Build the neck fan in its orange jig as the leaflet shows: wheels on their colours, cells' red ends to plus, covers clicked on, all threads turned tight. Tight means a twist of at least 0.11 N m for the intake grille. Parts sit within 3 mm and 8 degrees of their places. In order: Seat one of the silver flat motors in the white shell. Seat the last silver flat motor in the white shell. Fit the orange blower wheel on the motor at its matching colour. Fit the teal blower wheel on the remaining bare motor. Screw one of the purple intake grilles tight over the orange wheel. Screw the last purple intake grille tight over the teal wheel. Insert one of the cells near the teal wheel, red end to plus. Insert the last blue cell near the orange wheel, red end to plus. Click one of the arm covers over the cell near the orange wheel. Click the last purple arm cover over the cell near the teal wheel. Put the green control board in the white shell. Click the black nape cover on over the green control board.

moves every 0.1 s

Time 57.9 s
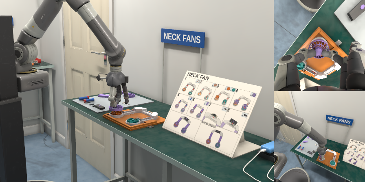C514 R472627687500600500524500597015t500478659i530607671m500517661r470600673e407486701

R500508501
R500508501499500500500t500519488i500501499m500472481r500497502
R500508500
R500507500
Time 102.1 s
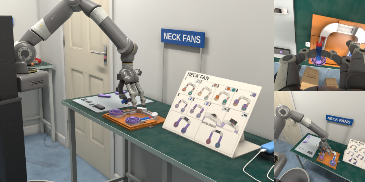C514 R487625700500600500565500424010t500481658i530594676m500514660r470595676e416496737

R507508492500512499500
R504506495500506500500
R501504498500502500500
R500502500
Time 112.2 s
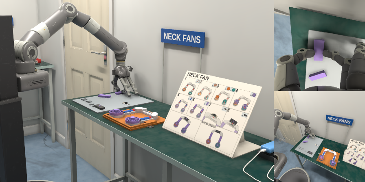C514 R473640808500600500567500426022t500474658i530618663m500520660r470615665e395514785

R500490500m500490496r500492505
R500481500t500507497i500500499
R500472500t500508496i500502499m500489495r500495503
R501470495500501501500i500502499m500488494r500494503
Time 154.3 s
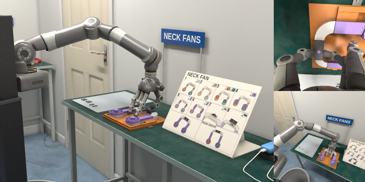C514 R515634694497600506418501443022t500475659i530602674m500520660r470595676e438533740

R499503501495500497500
R499503501495500497500
R500503500497500498500
R500503500
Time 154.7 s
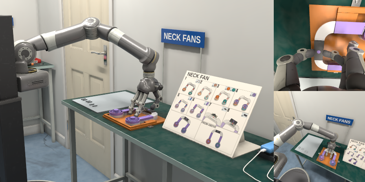C514 R515635694501600500418501443022t500475659i530602674m500520660r470595676e437534746

R499503500499500500500
hold
hold
Rt500505498i500503498m500493497
Rt500500501i500501500m500499500
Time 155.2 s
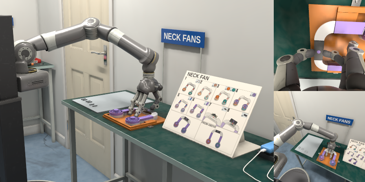C514 R514636694501600500418500443022t500475658i530602674m500520660r470595676e437534746

Rt500498500m500501500
Rt500497500m500503500
R500501501t500497500m500504500
Rt500499500i500504497m500504500r500505497
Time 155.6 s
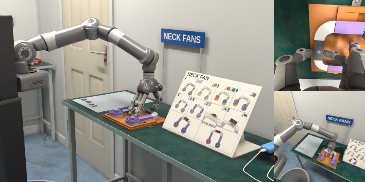C514 R514636694501600500418500443026t500473659i530602674m500522660r470595676e437535747

Ri500513491r500516491
Rt500501499r500520489
R500499500i500514490r500519488
R500497500i500512491r500514489
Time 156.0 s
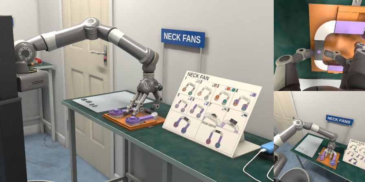C514 R514636694501600500418500443028t500473658i530615665m500524660r470615665e437534747

R499495500500499500500t500501500i500509492r500506495
R498496502500497500500i500506495r500508493
R496497504500495500500t500505500i500503497m500495500
R495498505500494500500
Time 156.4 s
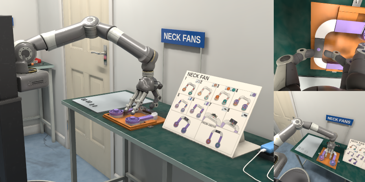C514 R513635695501600500421500439026t500474658i530622660m500524660r470620661e436533747

R496499504500495500500t500505500m500495500
Rm500495500
R500501500t500503500m500495500
R500503500t500503500m500495500
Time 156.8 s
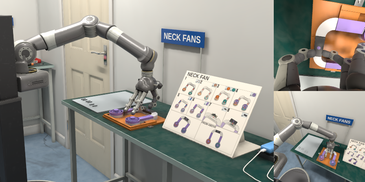C514 R513634696501600500424500436015t500478658i530621660m500517660r470621660e435531748

R500504500t500504500m500495500
R500505500t500504500m500495500
R500507500t500504500m500495500
R499510500t500504500m500495500
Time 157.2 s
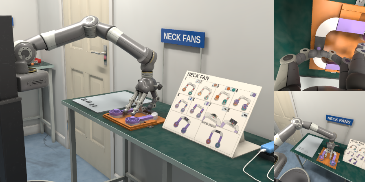C514 R513636696501600500423501436004t500483657i530621660m500511659r470621660e435532748

R499512500t500504500m500496500
R499513500m500496501
R499513500t500500501m500501501
R499514500t500501500i500503497m500497499r500502498
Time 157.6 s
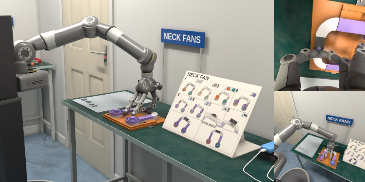C514 R513636696502600500423501436002t500484656i530621660m500510658r470621660e435532748

Rt500504498i500499501m500492496r500499501
R499514500t500506498i500495504m500488495r500495504
Ri500493506r500492506
Ri500492506r500492506
Ri500493505r500492506
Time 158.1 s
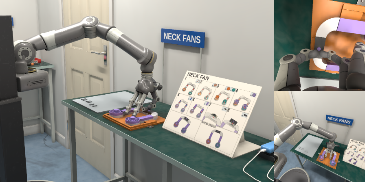C514 R513636696502600500423501436002t500484655i530614666m500510657r470614666e436533748

R499511500t500503499i500499501m500494498r500498501
R499507500t500500499i500506495m500499500r500504497
R499499500t500498500i500507495m500501500
R499489500t500497500i500507495m500503500r500505496
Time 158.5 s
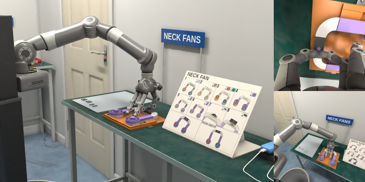C514 R513636696501600500423501436002t500484655i530610669m500509657r470610669e435532748

R499476500t500499500m500502500r500505496
R498468499t500491502i500507495m500512502r500509493
R496466497t500483503i500506495m500520502r500511492
R493465495t500483503i500505495m500520502r500508494
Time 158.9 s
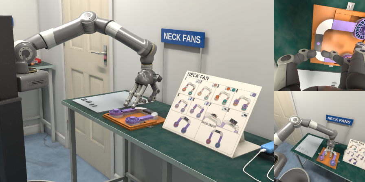C514 R512624695501600500423501436020t500476656i530617663m500520659r470617664e432525748

R490465493t500488502i500505496r500505496
R488465492t500494502i500505496m500506501r500505495
R487469491t500497501i500508493
R489473492t500499500i500505496r500504496
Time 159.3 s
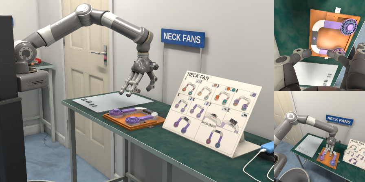C514 R507609692501600500423501436045t500465659i530622659m500533660r470621661e427515747

R492479494m500501500
R495486497
R498492499
hold
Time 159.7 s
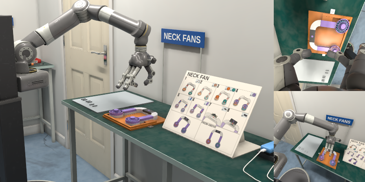C514 R504602690501600500423501436046t500464658i530624657m500533660r470621660e425511746

Rr500505496
hold
R500500500
Rr500501499
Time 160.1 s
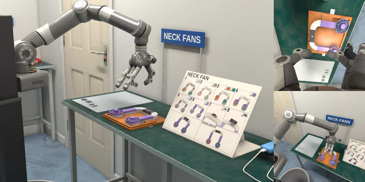C514 R504601690501600500423500436046t500464658i530624657m500533660r470625657e425511746

hold
hold
hold
hold
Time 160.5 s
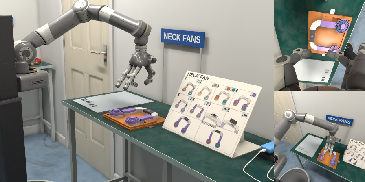C514 R504601690501600500423500436046t500464658i530624657m500533660r470625656e425511746

hold
hold
hold
hold
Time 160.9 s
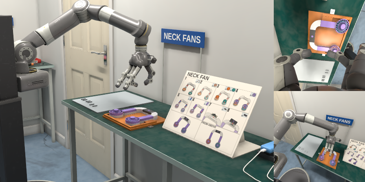C514 R504601690501600500423500436046t500464658i530624657m500533660r470625656e425511746

done
